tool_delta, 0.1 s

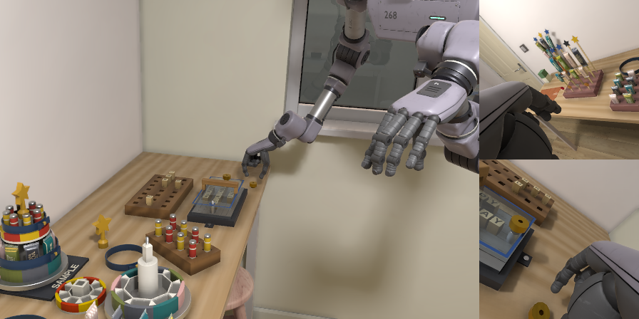R 78 570 1488, -5 100 1, -95 -5 32, 21, tips 15 21 124, 23 71 125, 5 44 74, -11 40 66, -27 37 60. L 253 226 660, -14 99 -10, 81 17 57, 96, tips 15 12 123, 26 -105 124, 5 -106 125, -16 -106 122, -40 -102 103. Base. Camera 620, 2 33 94, 100 -5 0

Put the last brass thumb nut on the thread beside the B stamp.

R501501505500500500499t499500500i500500500m500500500r500500500l500501500 L500500500 B500500500
